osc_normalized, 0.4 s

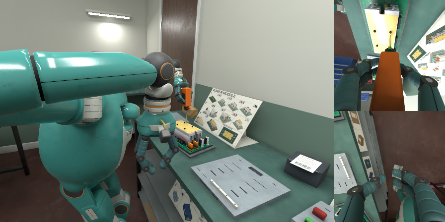R 270 -397 221, 0 1 -100, -97 -25 0, 14, tips 0 -16 145, 12 14 146, -12 15 146. L 454 178 242, 27 -49 -83, 87 50 -1, 35, tips 0 26 145, 12 -27 146, -12 -26 146. Base. Camera 261 -755 482, 8 95 -31, 100 -8 2

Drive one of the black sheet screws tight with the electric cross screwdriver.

[0.000, 0.000, 0.000, 0.000, 0.000, 0.000, 0.78, 0.000, 0.000, 0.000, 0.000, 0.000, 0.000, 0.000, 0.000, 0.000, 0.000, 0.000, 0.000, 0.000, 0.000, 0.000, 0.68, 0.000, 0.000, 0.000, 0.000, 0.000, 0.000, 0.000, 0.000, 0.000, 0.000, 0.000, 0.000]
